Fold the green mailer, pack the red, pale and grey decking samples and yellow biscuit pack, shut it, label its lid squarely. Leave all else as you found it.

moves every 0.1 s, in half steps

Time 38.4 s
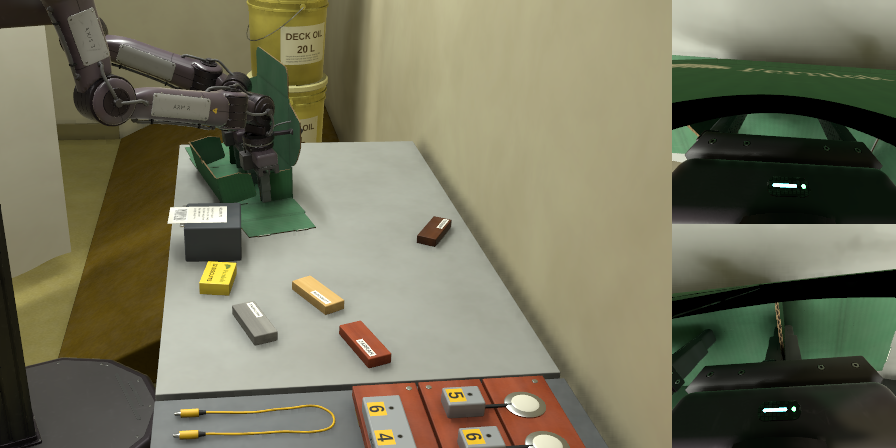C525 R467695685509599504537500407003e398618624 L452695724510599504536500407100e362612722

L490488501500500498460
L492448503503500492460
L504412503506500487460
L499408504506500487500
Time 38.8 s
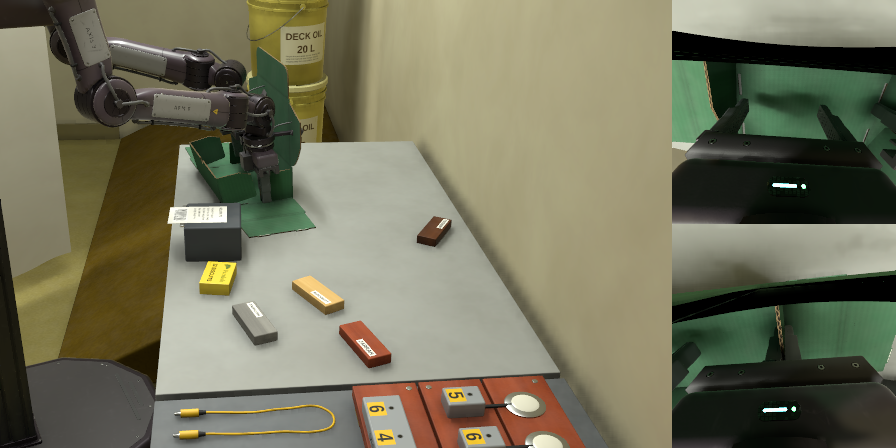C525 R467695685509600504537500407002e397618624 L451687724514599505536500407100e354616722

L490420517506500489500
L477438535504500488460
L460466555504500488465
L451496566506500489500
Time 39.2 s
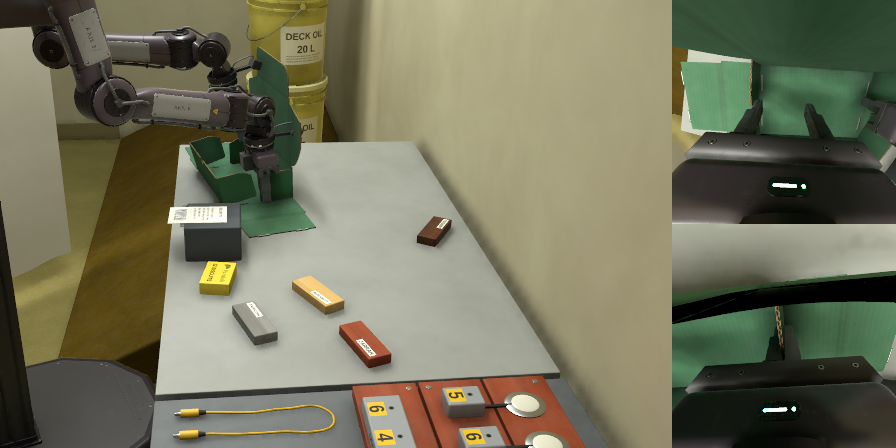C525 R467695685509600504537500407002e398618624 L448672729523597509536500407060e343618725

L458528559506498489500
L470556542506498487500
L487578520506500487500e468498528
L499584506506500489464
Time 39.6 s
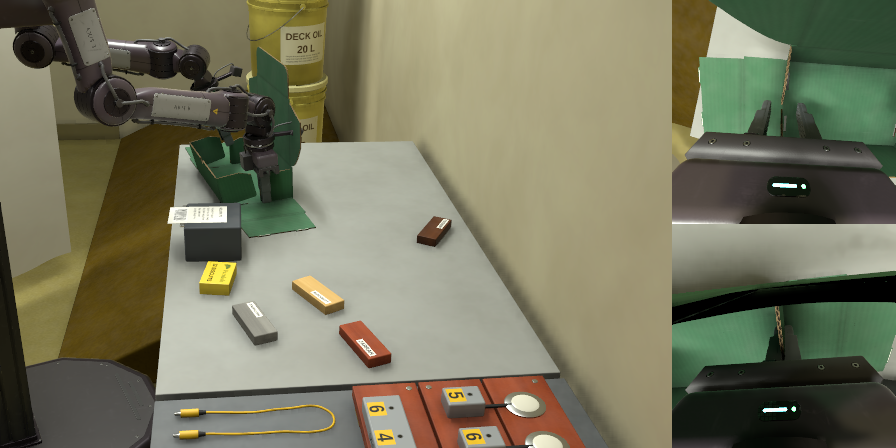C525 R467695685509600504537500407002e398618624 L439680740532594513537500407036e332619730

L504556499
L503524494
hold
hold
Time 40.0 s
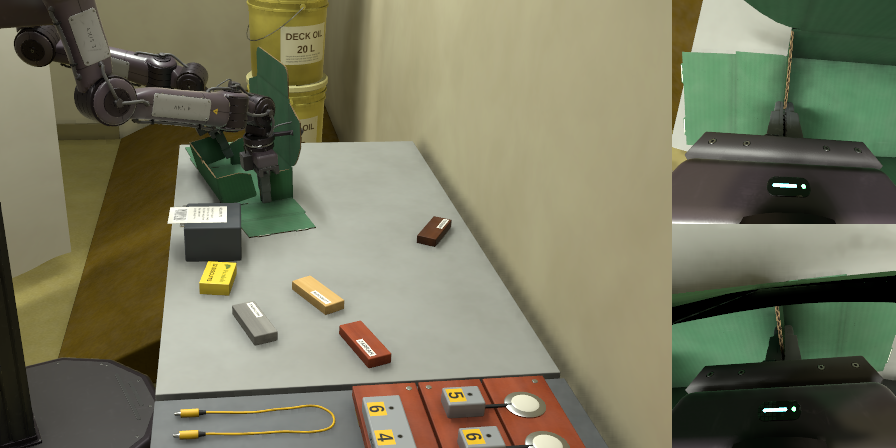C525 R467695685509600504537500407002e398618624 L440689740536592515537501407003e332619731

hold
R502500500500500500500
hold
hold
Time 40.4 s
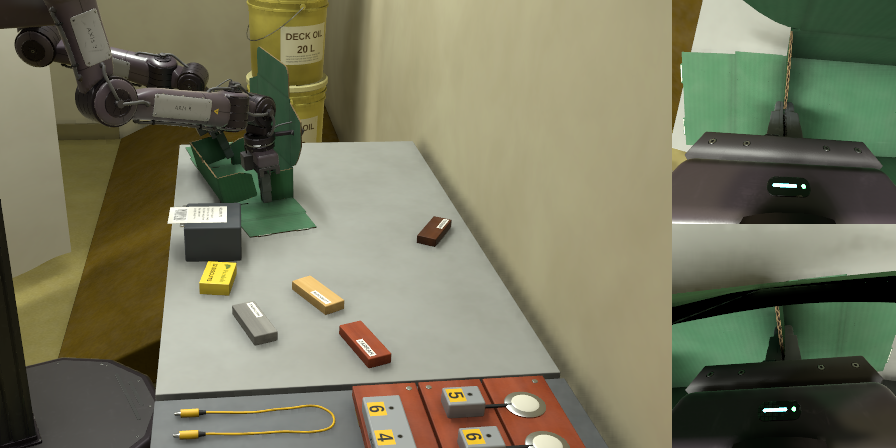C525 R467695685509600504538500407002e397618624 L440689740536592515537501407002e332619731

hold
hold
R496502497500500500517 L500516500500502500506
R496496497 L504528503
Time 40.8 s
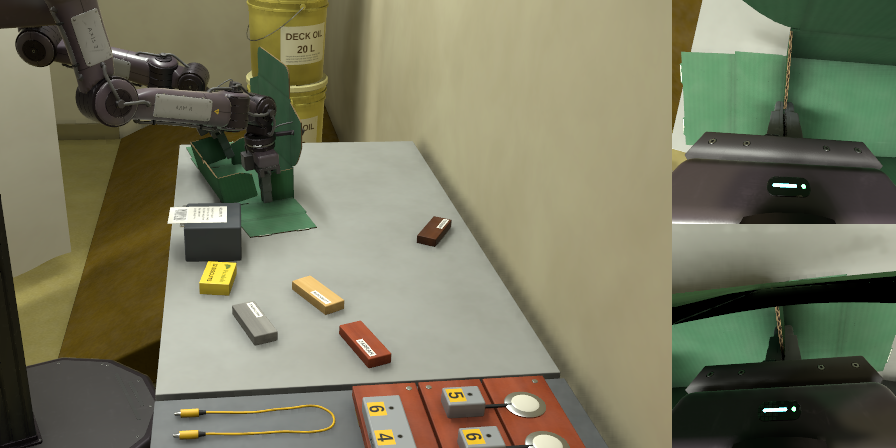C525 R467695685509600504537500407002e397618624 L441689740536592515537500407002e332619731

R496472497500500502500 L505538505
R498444500502500502540 L505548507
R502420502504500501540 L502538502
R499414494504500499537 L496522501
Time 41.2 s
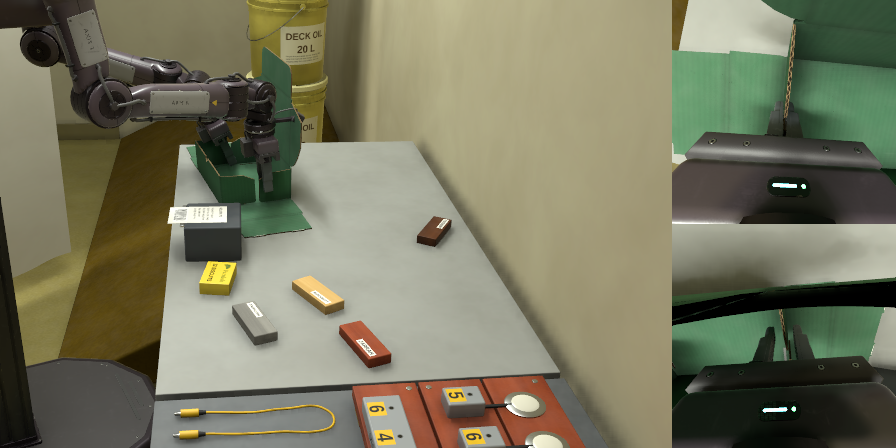C525 R467684685508600505537501407033e394619624 L442694741536592514536500407003e335619731

R505426466504500499500 L494526499
R514452439504500501500 L492528499
R521478422
R522494416502500500500
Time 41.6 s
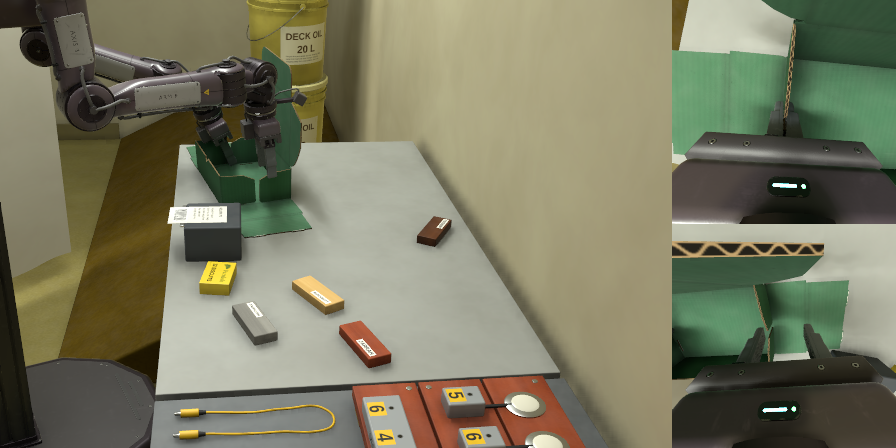C525 R469673673509599508537504407055e388620622 L442694741536592514536500407003e336619731

R522500412502500498500
R522504412504500499500
R519522420
R515544435502500498500
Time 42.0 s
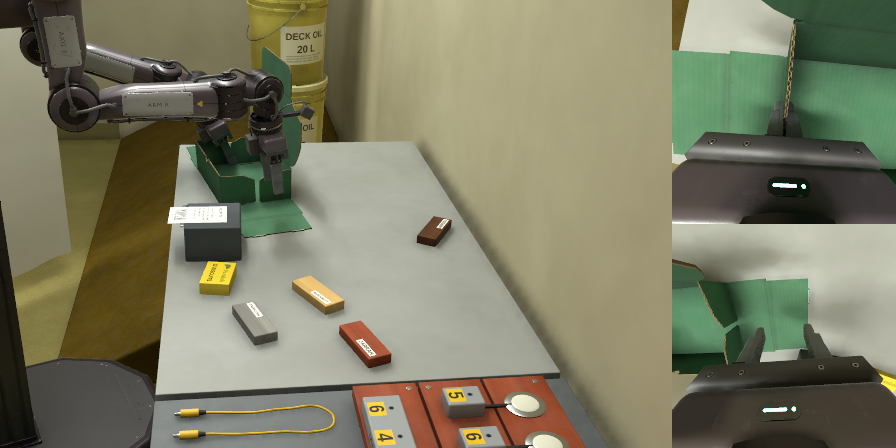C525 R474675654509599511537506407055e383620623 L442694741536592514536500407003e336619731

R509568463502500498500
R504578486
R502550498502500500500
R500516500
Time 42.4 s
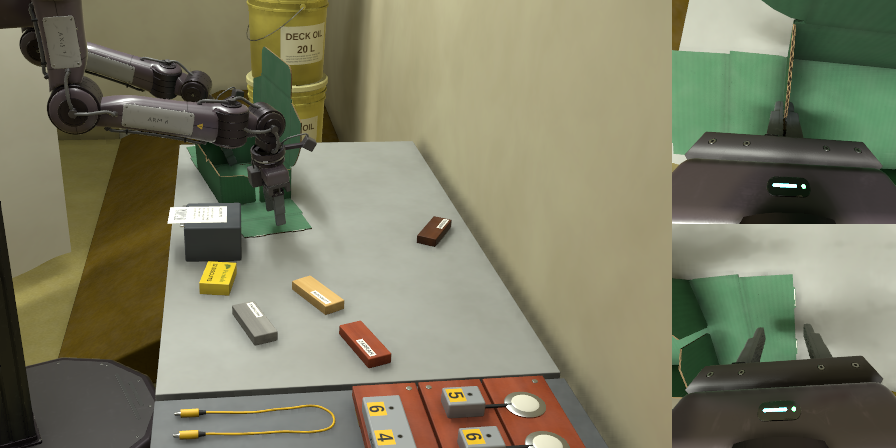C525 R475688649510599512537508407055e385620620 L442694741536592514536500407003e335619731

hold
hold
hold
hold
R500498502
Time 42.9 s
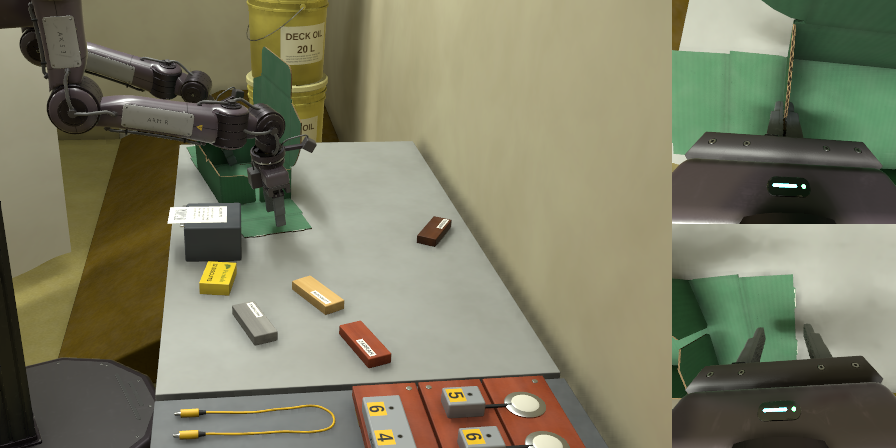C525 R475688649510599513537508407055e384620620 L442694741536592514536500407003e335619731

hold
R502498502
hold
hold
hold
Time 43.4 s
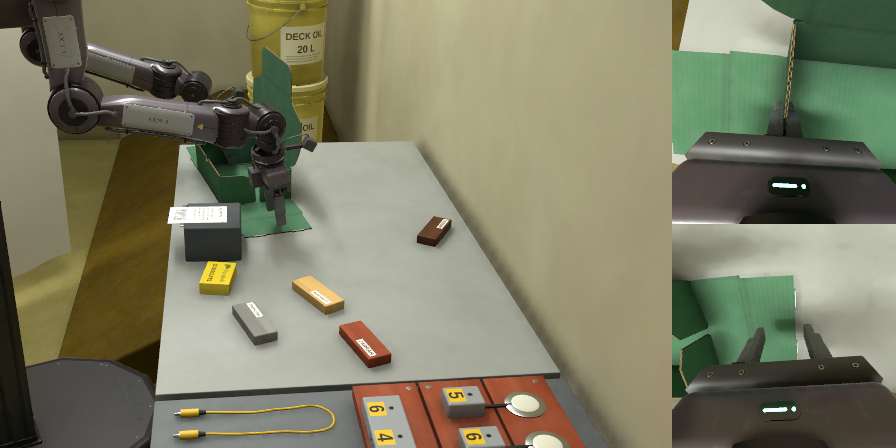C525 R475688649510599513537508407055e385620620 L442694741536592514536500407003e335619731

R497514504 L492528499500500500490
R495528507
R495534507
R495530507
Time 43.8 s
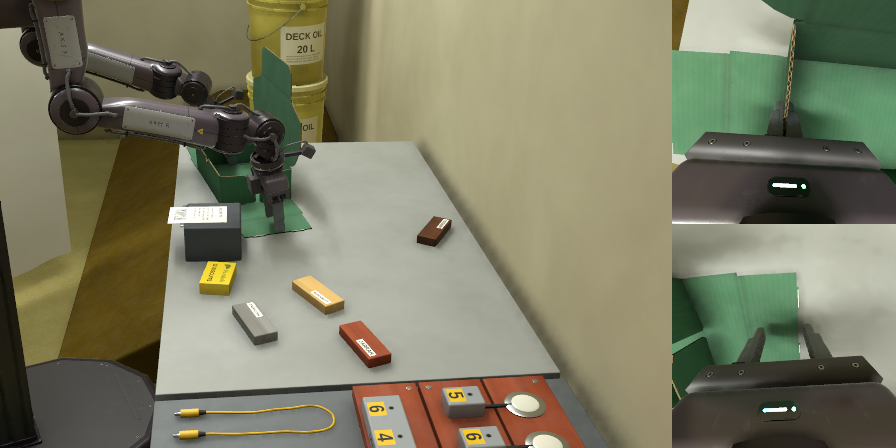C525 R474693650510599513537508407055e385620619 L442694741536592514536500407003e335619731

R494518513500502498500
R494506517
R494504515500500500500
R495502509
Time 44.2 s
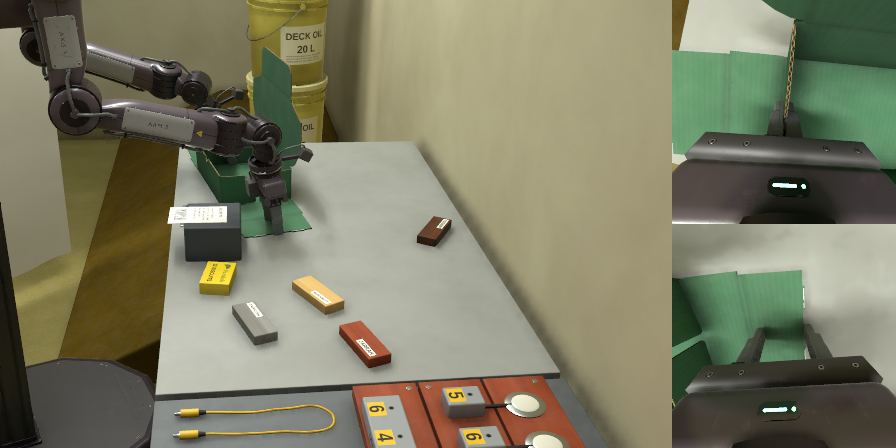C525 R474695652511599512536507407056e385620618 L442694741536592514536500407003e336619731

R495496507
R495486507
R494476511
R494470513
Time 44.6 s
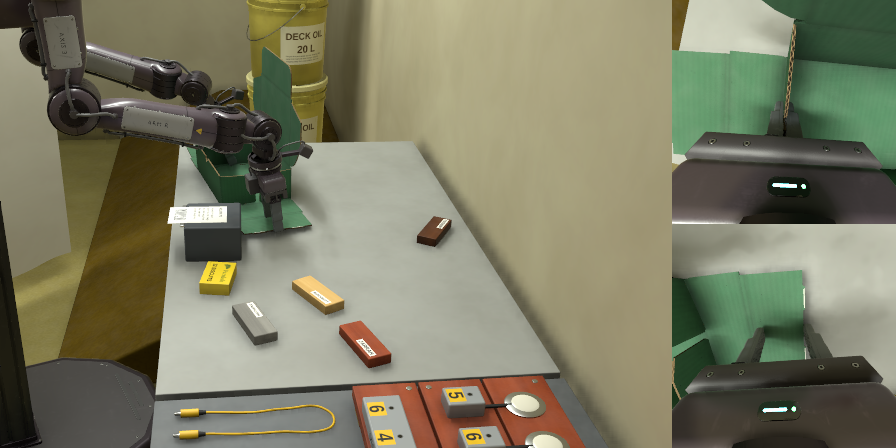C525 R474692652511599512536507407056e384620618 L442694741536592514536500407003e335619731

R494466517
R491464523
R488468529
R487474535
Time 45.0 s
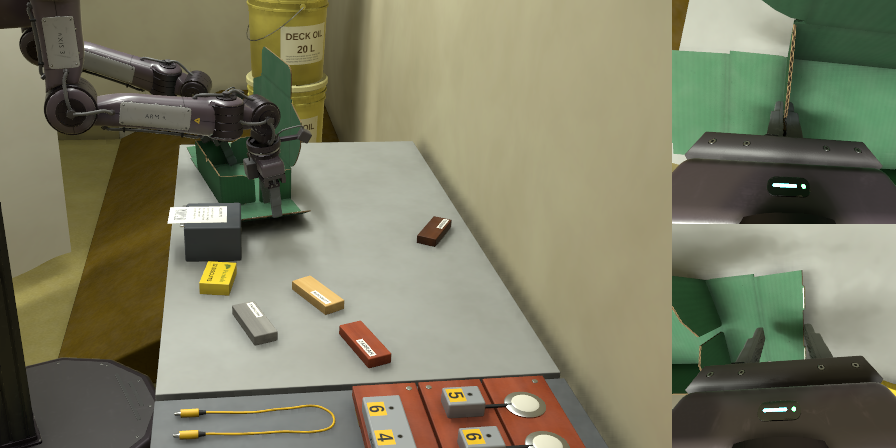C525 R473685654511599511536507407056e383620620 L442694741536592514536500407002e335619731

R485482538
R482488546
R479502552
R476518555
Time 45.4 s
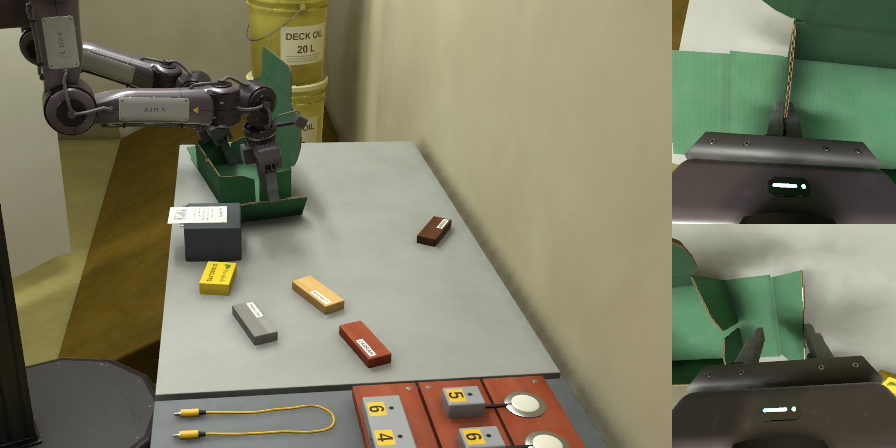C525 R471680659512599510535505407057e382620619 L442694741536592514536500407002e336618731

R479534554
R479548552
R479538548
R495482534
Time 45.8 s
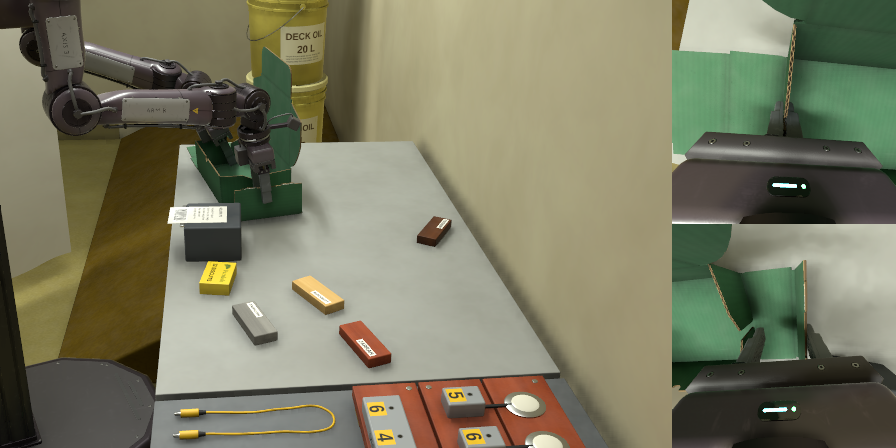C525 R467684668511599510536505407055e383620619 L442694741537592514536500407002e335619731

R489446533
R483444538
R481450548
R478458556
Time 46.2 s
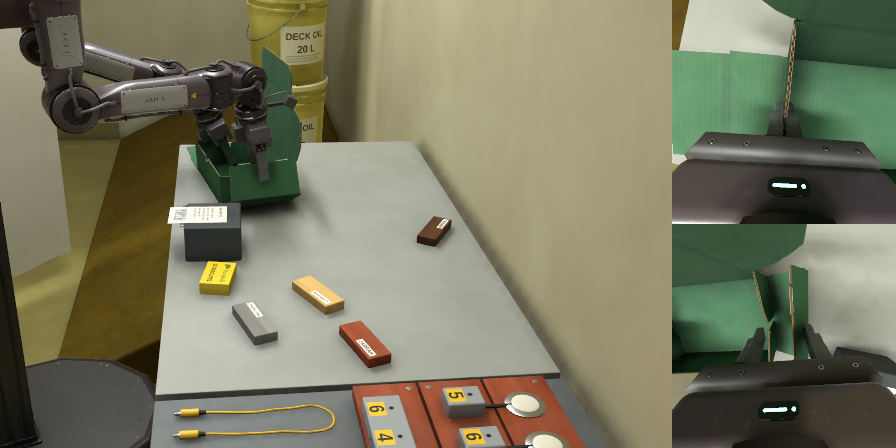C525 R464674675511599512536507407055e382620621 L442694741537592514537500407002e335619731

R477470563
R475482565
R475494561
R481498548
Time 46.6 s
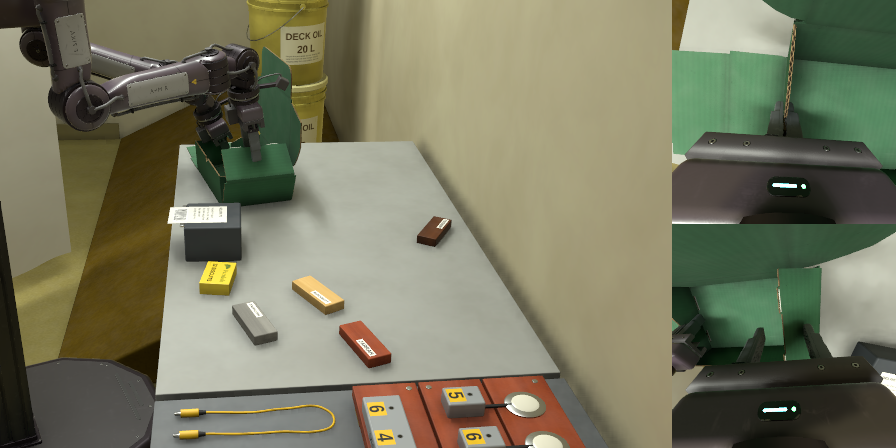C525 R459668690511599512536507407055e386620623 L442694741537592514537500407002e335619731

R500478500
R521456448500500500460
R537460422498500500460
R548476418496500499460
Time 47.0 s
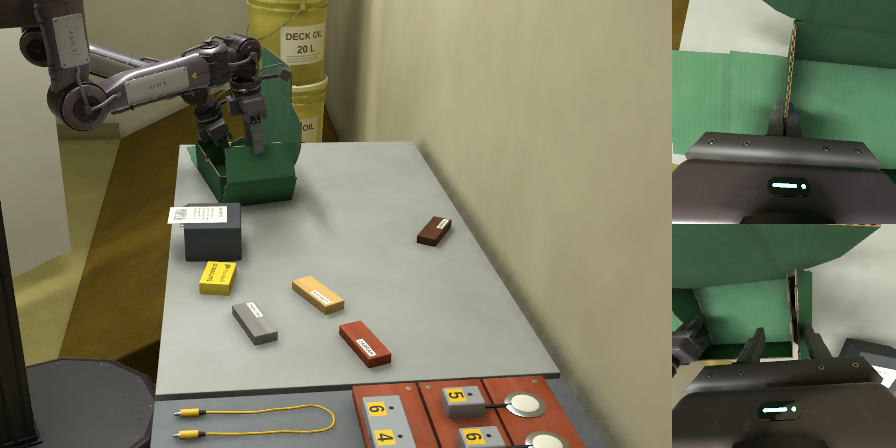C525 R461662684511599512536507407055e384620623 L442694741537592514537500407002e336619731

R556488417492500497500
R558496415490500497460
R552506412492500497474
R544518413494500497500
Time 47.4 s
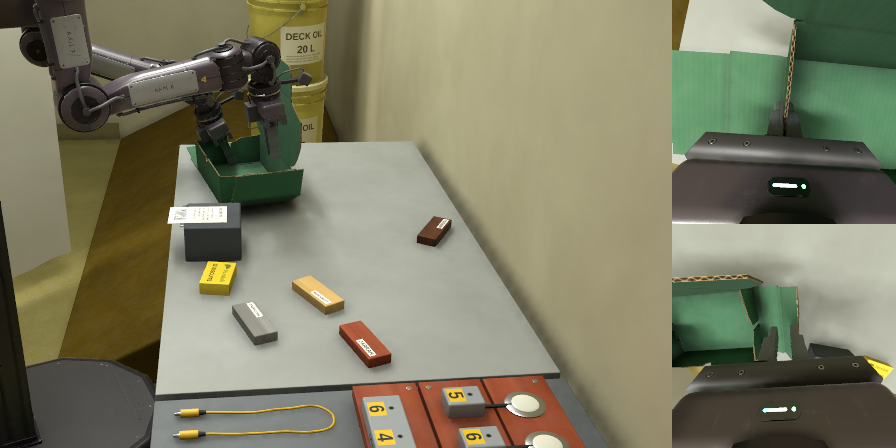C525 R474660663513599507536502407012e387620622 L442694741537592514537500407002e335619731

R532540428
R521562450498500500540
R506570489500500500540
R491560521500500500540
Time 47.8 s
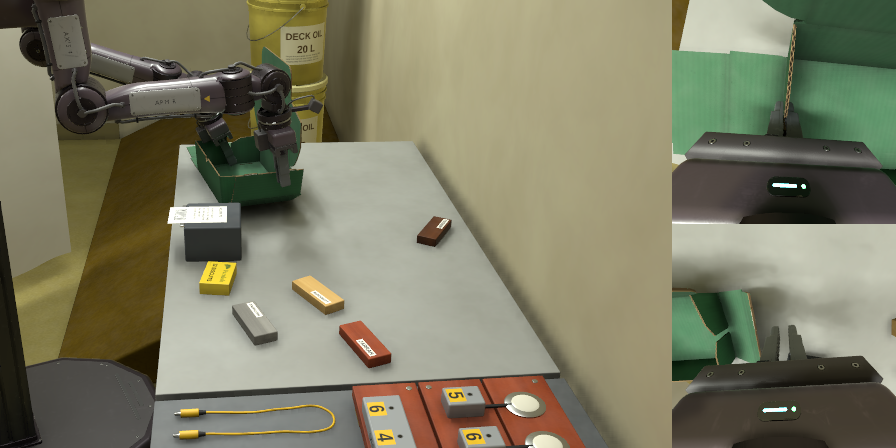C525 R479672652513599506537500407012e387620620 L442694741537592514536500407002e335619731

R482520544500500500540
R479478554500500498540
R478462560501500494536
R476466557503500490500
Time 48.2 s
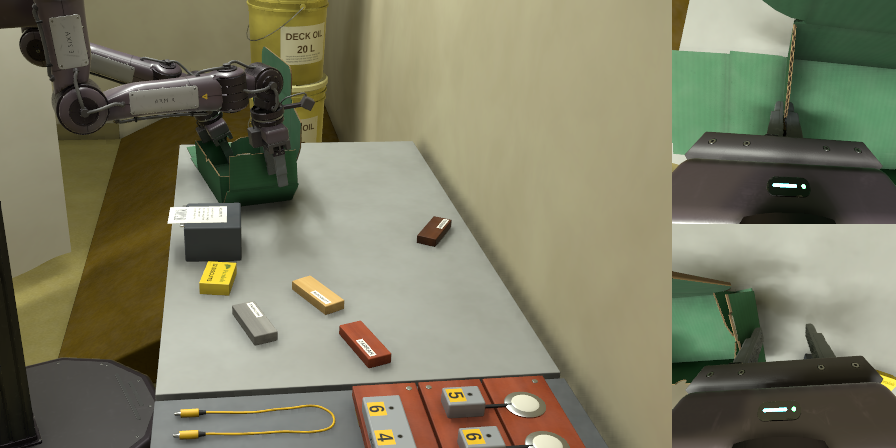C525 R475671663515599506537500407068e387620618 L442694741537592514536500407002e335619731

R478476558506500487500
R478486560506500483500
R478498558506500483500
R480508556508500483500
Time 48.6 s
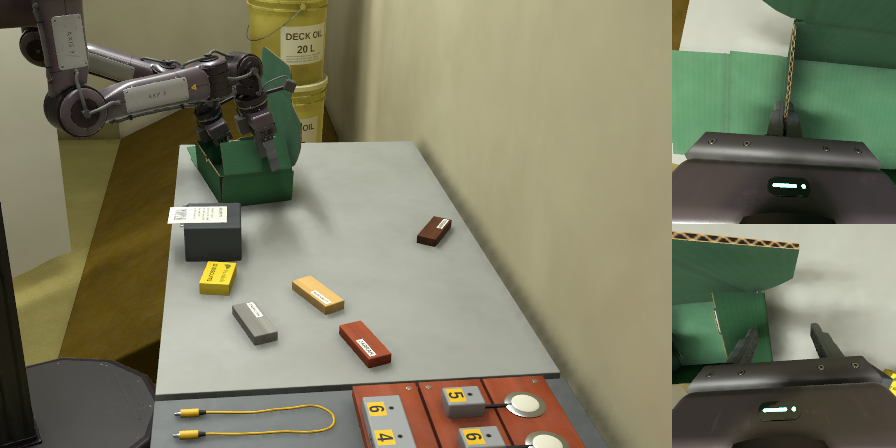C525 R470667674525596509536499407075e387620611 L442694741537592514536500407002e335619731

R481518550508500485500
R482526544506500485500e529492464
R487534535506498487500e528492472
R491540521505498491500
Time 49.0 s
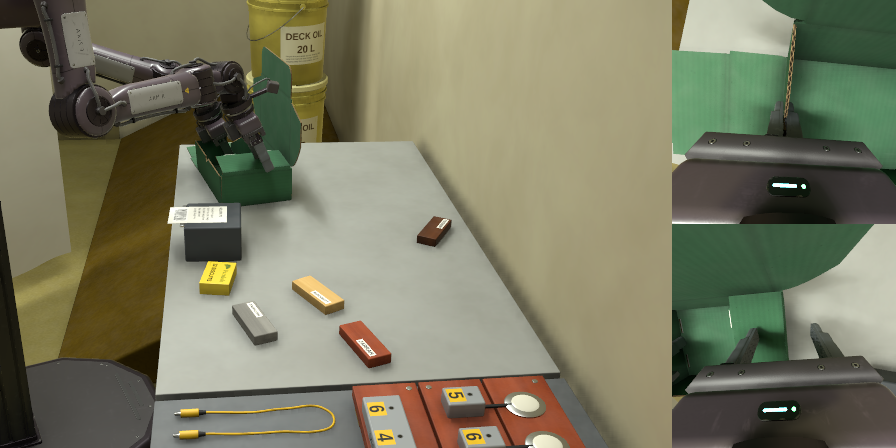C525 R466673685538591514536500407075e393618604 L442694741537592514536500407002e335619731

R495540509
R500542500500500500460
R503540494500500500460
R503536490500500500460
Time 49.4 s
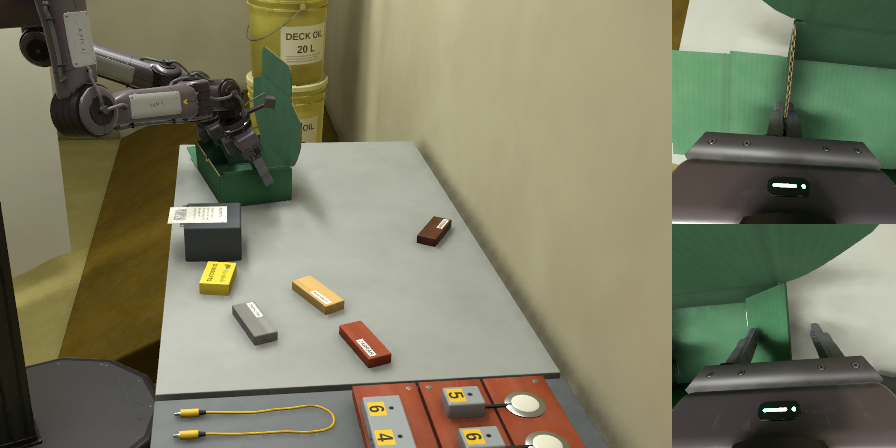C525 R466681685540590516536501407075e393618604 L442694741537592514536500407002e335619731

R503532490
R503528494
R503522496498500500460
R502518498498500500461
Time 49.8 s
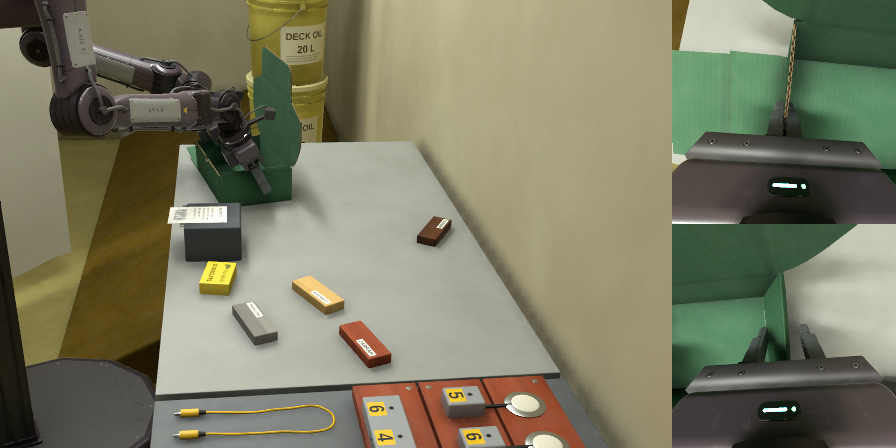C525 R466687685539590517537501407037e393618604 L442694741537592514536500407002e335619731

R505518493
R503518494
R505512493496502501480
hold
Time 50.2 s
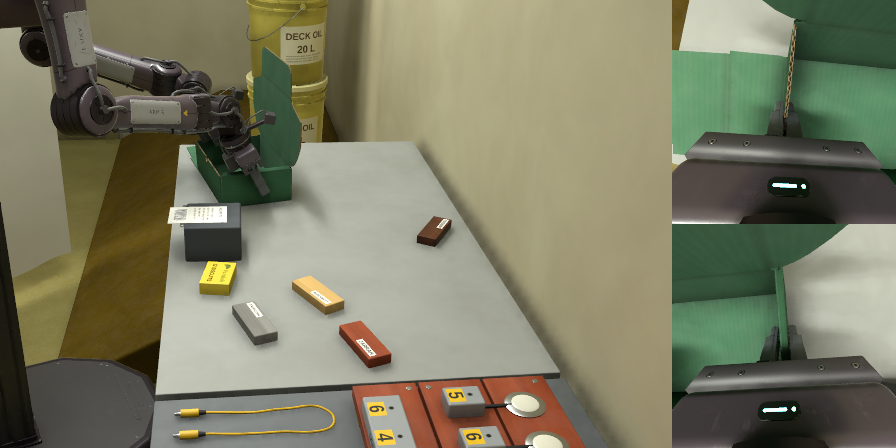C525 R466689685540590516537501407013e393618605 L442694741537592514536500407002e336619731

R503504496498500500496
hold
hold
hold
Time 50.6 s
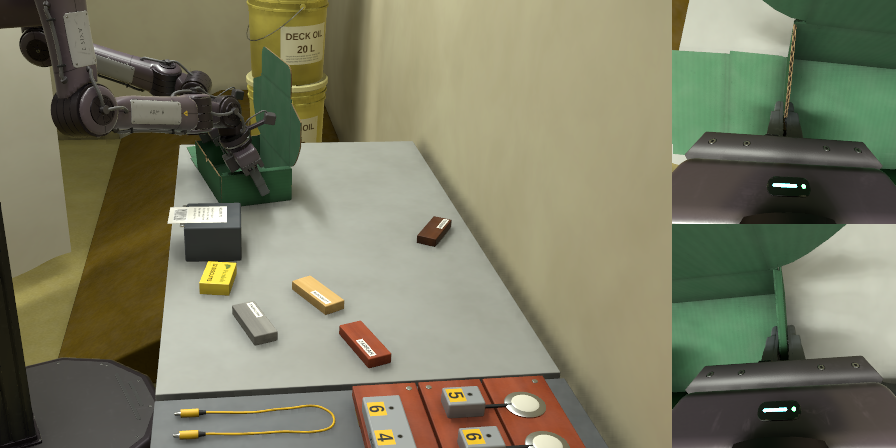C525 R466689684540590516536500407009e393618605 L442694741537592514536500407002e336619731

hold
R502514498
R502524498
R500532498
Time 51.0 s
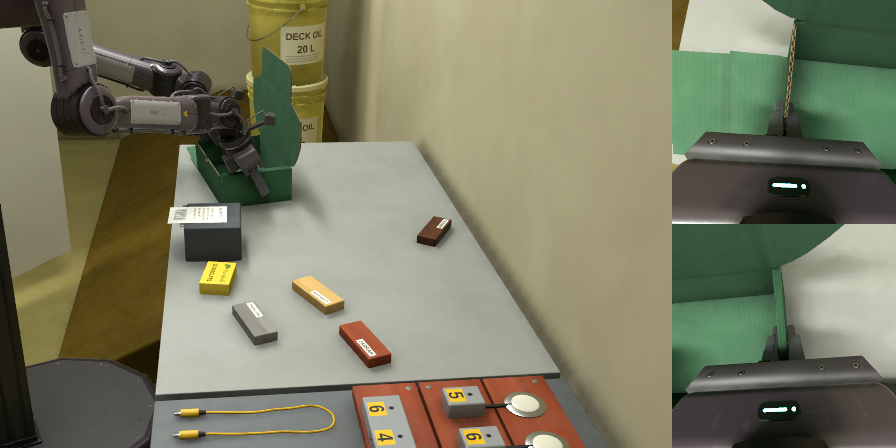C525 R466690684540590516536500407009e393618605 L442694741537592514536500407002e336618731

R499536496
R497538495498500502503
R495536495
R495538495499500504497
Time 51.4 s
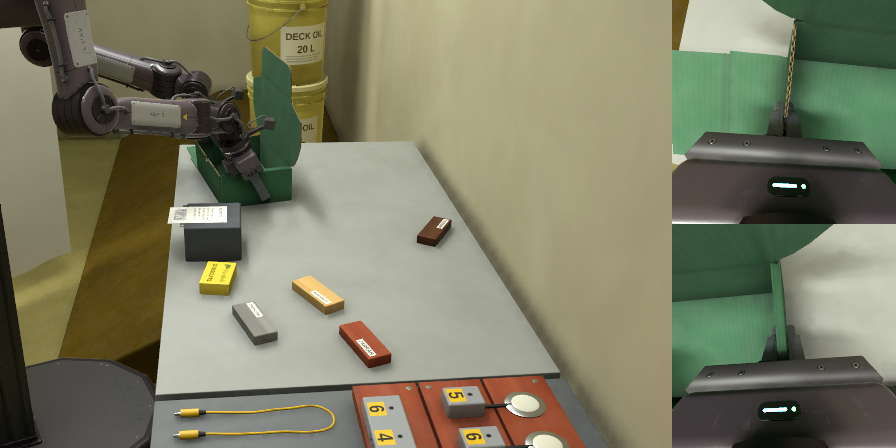C525 R466692684541590516536500407009e394618606 L442694741537592514536500407002e336618731

R493540495
R493538495498498502497
hold
hold
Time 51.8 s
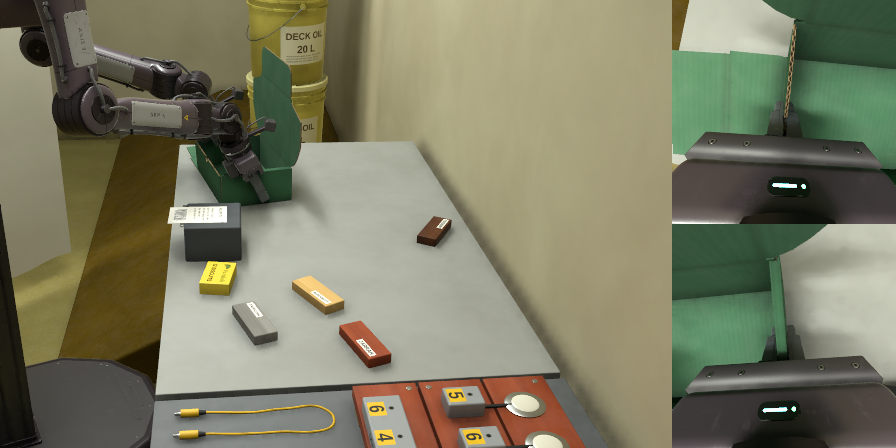C525 R466693684539591515536500407009e394618607 L442694741537592514536500407002e336618731

hold
hold
hold
hold
hold
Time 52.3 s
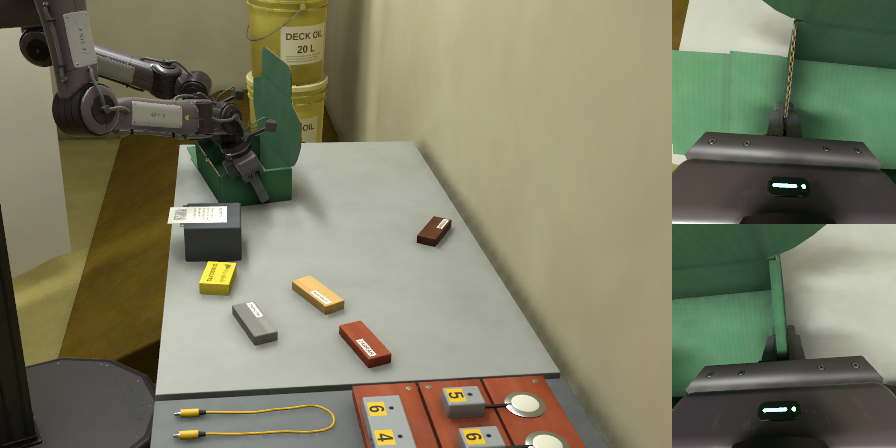C525 R466693684538591515536500407009e393618607 L442694741537592514536500407002e336619731

hold
L502502500
hold
hold
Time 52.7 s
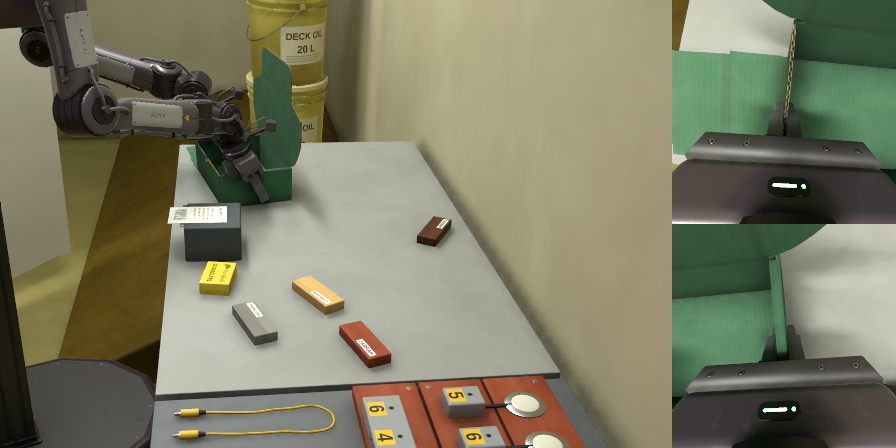C525 R466693684538591515536500407009e393619607 L442694741537592514536500407002e336619731

hold
L502500500
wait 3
R496528497500500498496 L502500500500500500518
R498526498 L500496500
L496468499497500506500
L490436499493500509540
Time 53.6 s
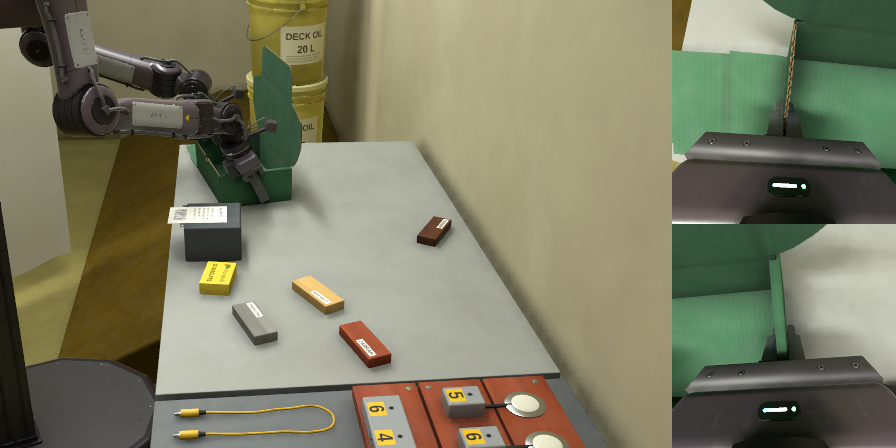C525 R466694684537591516537502407009e393619607 L442692741535592515537501407004e335619731

L488408502489500509540
R501524496501500496500 L486410516488500511536
L479436548490502511500
L467468578492502511500
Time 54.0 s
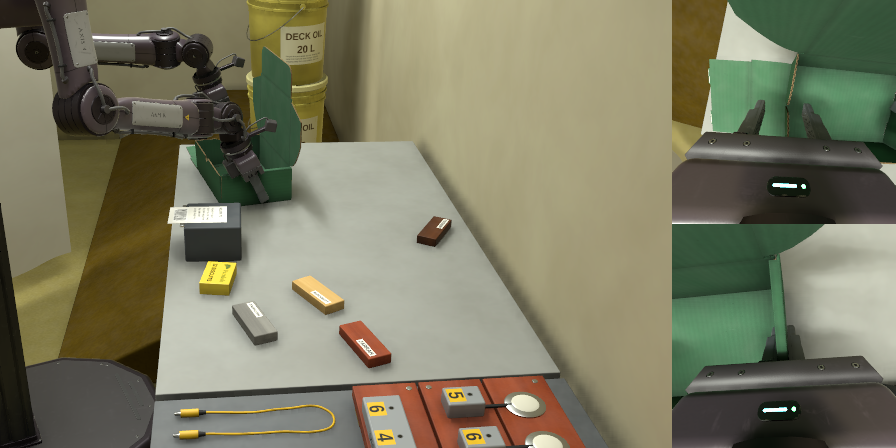C525 R466694684538591515536500407009e393618607 L438674746529595509536497407055e334619726

L459488595492500511500
L456500597490500511500
L459516591493500509500
L465536580493500509500
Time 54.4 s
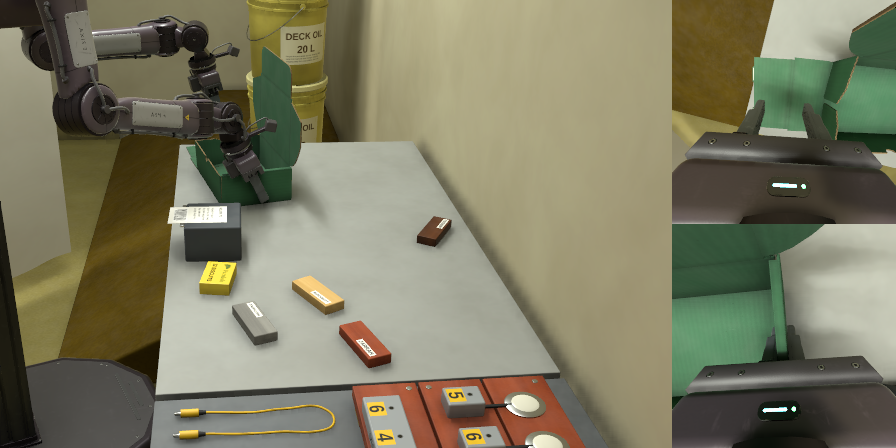C525 R466694684538591515536500407009e393618607 L430673764523597503536494407055e340619722

L477566551492500511500
L489586519495500509500
L495560503497500506500
hold
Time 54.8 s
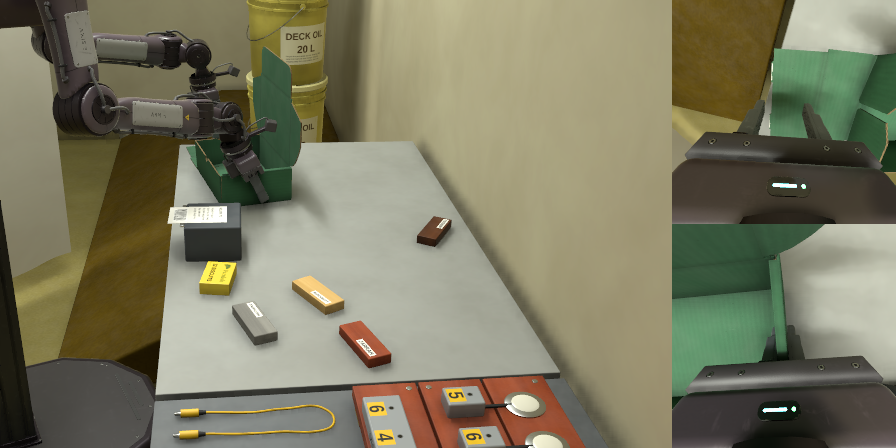C525 R466694684538591515536500407009e393618607 L426688774516599497536492407055e343618728

L500500498
hold
hold
hold
L504500499
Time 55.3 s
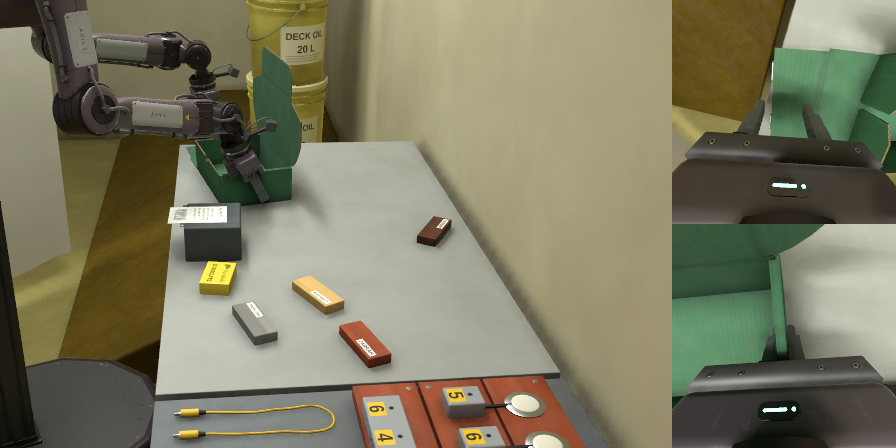C525 R466694684538591515536500407009e393618607 L426688773516599498536492407055e343618729

L505500497
hold
hold
hold
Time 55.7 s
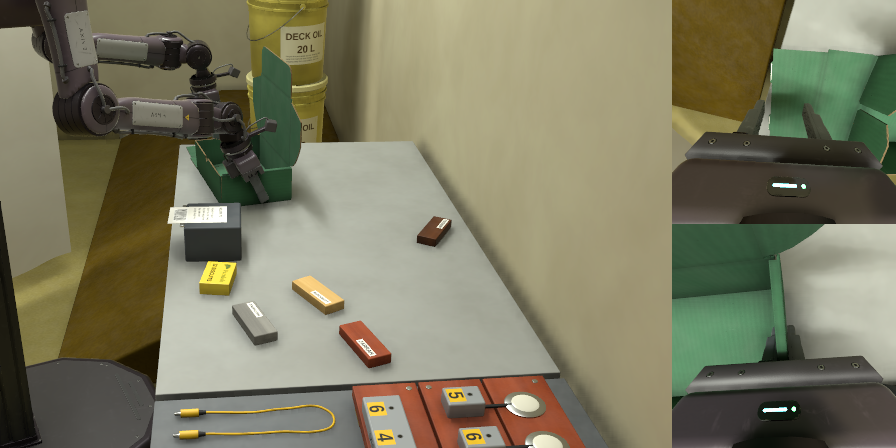C525 R466694684538591515536500407009e393618607 L426688773516599498536492407055e343618729

L503512496
L505526495
L505532493
L505530493
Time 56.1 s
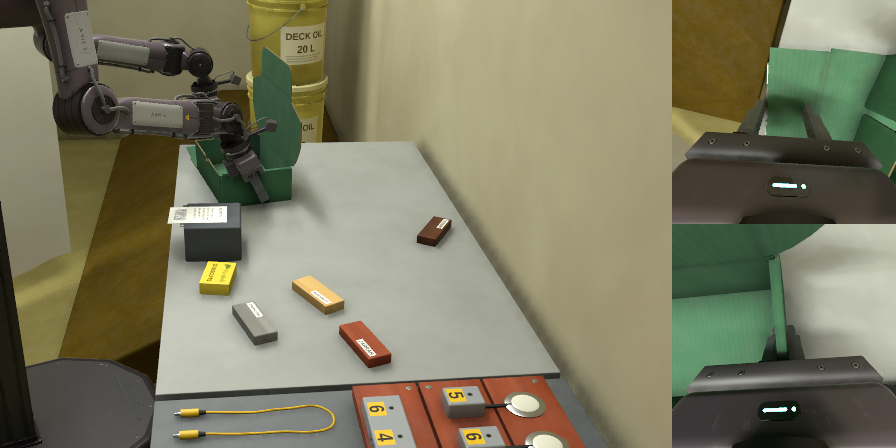C525 R466694684538591515536500407009e393618607 L427694772516599498536492407055e344618730

L506518489
L506506485
hold
L504502488500502500500
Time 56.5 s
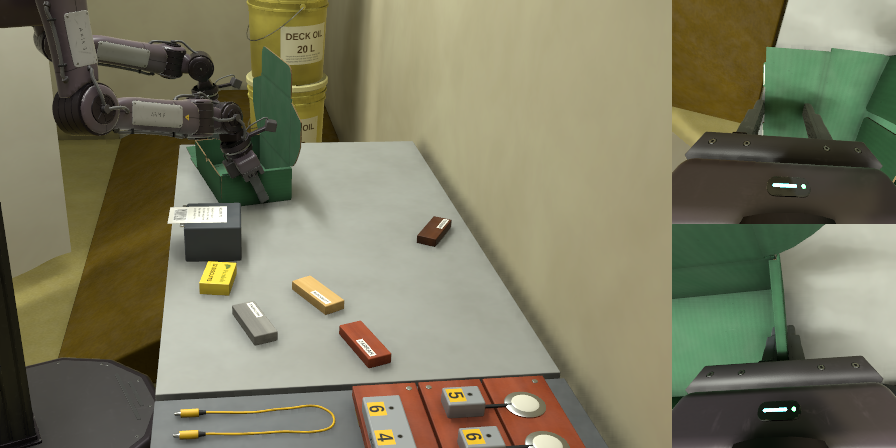C525 R466694684538591515536500407009e393618607 L427695771516599499537493407055e344617730

L504496488
L504486486
L504476484
L506470483
